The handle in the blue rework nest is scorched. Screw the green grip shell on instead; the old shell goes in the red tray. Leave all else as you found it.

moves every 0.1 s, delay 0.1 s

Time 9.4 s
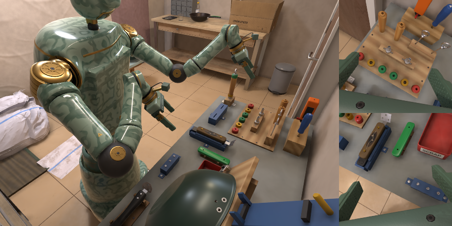C536 R504619411565576502502500400110e463599340 L601598473561577482471500404110e510599473

B517524475
B519528472
B521532469
B523534467
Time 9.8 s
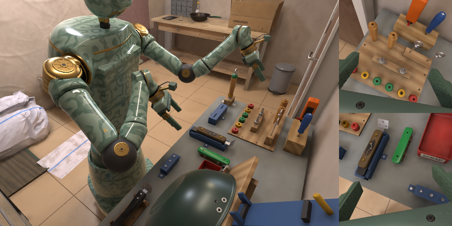C536 R511619411565576497495500400110e465599343 L613598467560577477464500407110e520599473

B524535465
B524534465
L499499500500500499500 B524534466
B523533467
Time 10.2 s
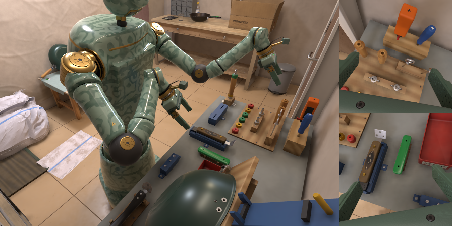C536 R521619412565576490485500401110e468599349 L628599456557577471455500411110e536599472

B522532469
B520529472
B517525476
B513520480
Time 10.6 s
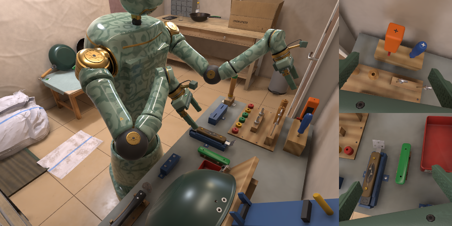C536 R530619411563576484476500403110e471599353 L640599446555577466447500415110e551600470

B510515484
B507510490
B503505495
hold
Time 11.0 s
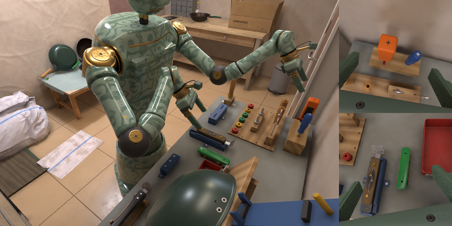C536 R534619411563576482472500404110e473599356 L645599441553577464444500417110e558600468

hold
L499499500
hold
hold
